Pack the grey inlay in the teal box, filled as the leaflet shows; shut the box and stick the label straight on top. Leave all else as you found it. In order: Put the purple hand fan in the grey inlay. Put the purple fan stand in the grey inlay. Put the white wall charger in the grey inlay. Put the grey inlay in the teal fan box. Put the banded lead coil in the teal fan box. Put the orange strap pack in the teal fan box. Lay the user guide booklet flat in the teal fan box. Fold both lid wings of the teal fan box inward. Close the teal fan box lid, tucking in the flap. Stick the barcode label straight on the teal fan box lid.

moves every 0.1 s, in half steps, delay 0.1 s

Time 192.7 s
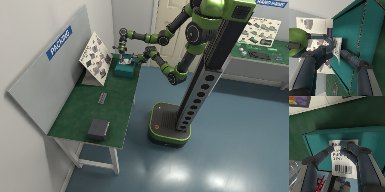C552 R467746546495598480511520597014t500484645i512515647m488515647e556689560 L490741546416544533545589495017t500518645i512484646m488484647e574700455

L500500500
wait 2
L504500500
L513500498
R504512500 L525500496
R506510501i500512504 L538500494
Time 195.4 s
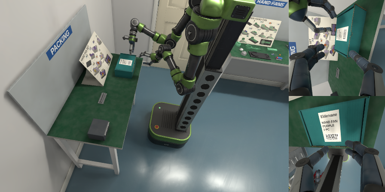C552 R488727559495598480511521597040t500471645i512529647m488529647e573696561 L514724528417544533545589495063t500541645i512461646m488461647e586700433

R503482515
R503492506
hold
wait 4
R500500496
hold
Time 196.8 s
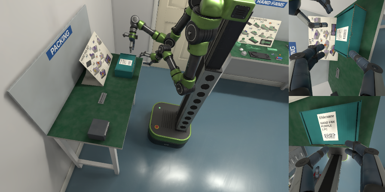C552 R488724561495598480511521597040t500471645i512529647m488528647e572696562 L514724528417544533545589495063t500541645i512461646m488461647e586700433

hold
hold
hold
hold
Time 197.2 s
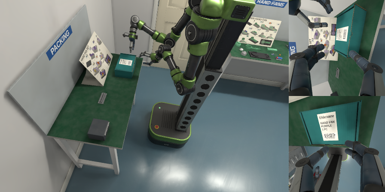C552 R488724561495598480511521597040t500471645i512529647m488528647e572696562 L514724528417544533545589495063t500541645i512461646m488461647e586700433

done
